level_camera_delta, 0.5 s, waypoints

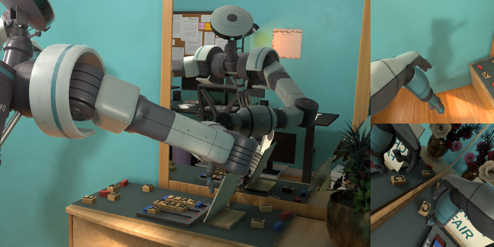R 165 567 1743, 4 100 -1, 99 -4 -12, 39, tips 21 17 153, 22 99 155, 8 54 93. L -597 165 1884, 0 100 0, -25 0 -97, 119, tips 22 14 152, 30 -130 154, 6 -130 154. Camera 649, 1 17 98, 100 -3 0

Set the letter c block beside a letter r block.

R504514503500504498501t500500500i499500500m500500499 L500499499500500500500
